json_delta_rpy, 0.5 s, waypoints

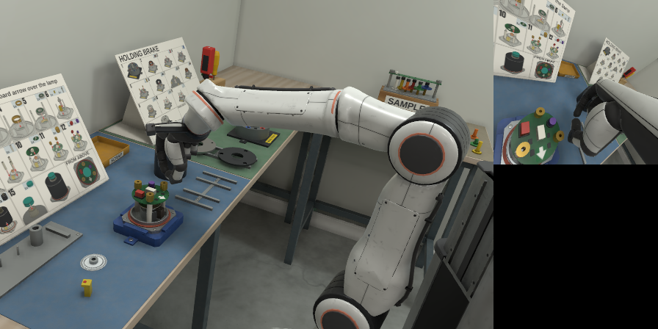R 455 -343 942, 3 -6 -100, 43 -90 7, 0, tips 24 56 153, 27 82 156, 9 65 88, -14 61 78, -32 60 72. Base. Camera 355 604 1489, -8 -89 -45, -99 2 14

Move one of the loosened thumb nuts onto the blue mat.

{"arm": {"position": {"x": 1.7, "y": 35.3, "z": 35.5}, "rotation": {"roll": -0.2, "pitch": 0.1, "yaw": 20.0}, "grip": 0.10, "thumb": {"thumb_x": 0.0, "thumb_y": -13.6, "thumb_z": 1.5}, "index": {"index_x": -2.1, "index_y": 9.2, "index_z": 0.6}, "middle": {"middle_x": -1.0, "middle_y": -3.4, "middle_z": 17.1}, "ring": {"ring_x": 0.1, "ring_y": -4.1, "ring_z": 13.0}, "little": {"little_x": 1.0, "little_y": -3.0, "little_z": 9.0}}, "base": {"forward": -0.1, "left": -0.1, "turn_left": 0.0}}
